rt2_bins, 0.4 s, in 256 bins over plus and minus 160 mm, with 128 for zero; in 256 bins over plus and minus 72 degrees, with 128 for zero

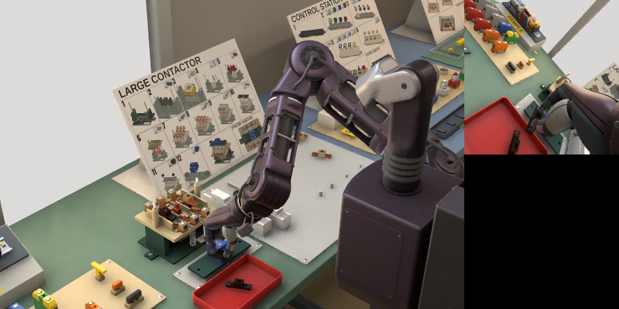R 359 107 90, 1 -1 -100, 98 22 1, 6, tips 13 27 104, 13 52 106, 6 38 53, -9 36 47, -18 35 43. Base. Camera -394 896 979, 58 -63 -52, -74 -67 -1

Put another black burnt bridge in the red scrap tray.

0 106 135 81 128 129 131 255 128 128 128 128 128 128 128 128 128 128 128 128 128 128 128 128 128 128
